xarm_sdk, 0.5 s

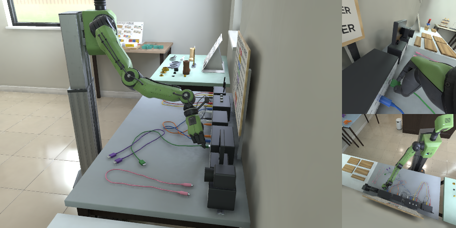R 523 -634 52, 36 -4 -93, -23 -97 -4, 5, tips 14 32 124, 16 61 125, 7 45 63, -10 43 55. Base. Camera 264 -1652 663, 10 91 -41, 99 -11 0
arm.set_servo_cartesian([522.8, -634.0, 51.8, -177.2, -21.1, -14.4])
arm.set_gripper_position(47)
arm.move_thumb(14.2, 32.4, 124.2)
arm.move_index(15.7, 60.6, 124.9)
arm.move_middle(6.6, 44.8, 62.7)
arm.move_ring(-10.3, 43.1, 55.1)
base.move(0.0, 0.0, 0.0)

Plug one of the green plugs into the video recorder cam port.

arm.set_servo_cartesian([528.8, -632.5, 54.7, -176.9, -21.6, -14.0])
arm.set_gripper_position(0)
arm.move_thumb(20.5, 67.4, 108.1)
arm.move_index(22.2, 27.9, 108.1)
arm.move_middle(6.5, 44.8, 62.3)
arm.move_ring(-10.3, 42.8, 54.8)
base.move(-0.1, 0.0, 0.0)
